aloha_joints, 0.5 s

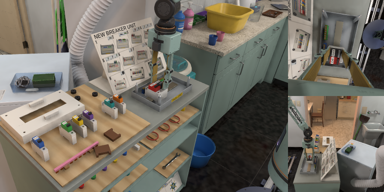R joints -16 36 116 0 27 106, 679 190 917, 0 0 -100, -100 0 0, 56. Torso joints 126. Base. Camera 84 1038 1511, 52 -65 -55, -75 -65 6
[-0.285, 0.630, 2.032, 0.002, 0.479, 1.852, 0.32, 0.126, 0.000, 0.000, 0.000]

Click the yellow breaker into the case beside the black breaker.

[-0.307, 0.592, 2.003, 0.001, 0.545, 1.875, 0.35, 0.126, 0.000, 0.000, 0.000]
